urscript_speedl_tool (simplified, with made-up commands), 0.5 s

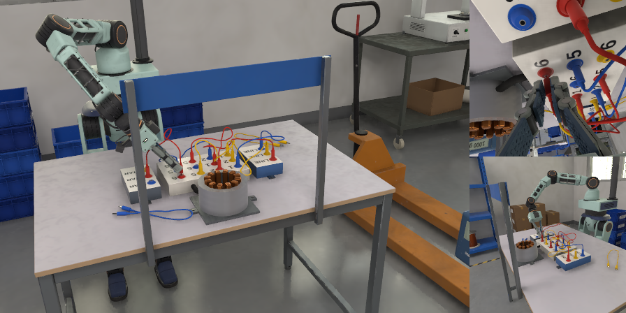R -211 657 1398, 58 79 21, -34 0 94, 11. Base. Camera 1546, -1 41 91, 100 3 0

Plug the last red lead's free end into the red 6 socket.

speedl(in_tool([0.020, 0.000, 0.021, 0.00, 0.00, 0.00]), a=5)
rq_move(255)
set_base([0.000, 0.000, 0.000])
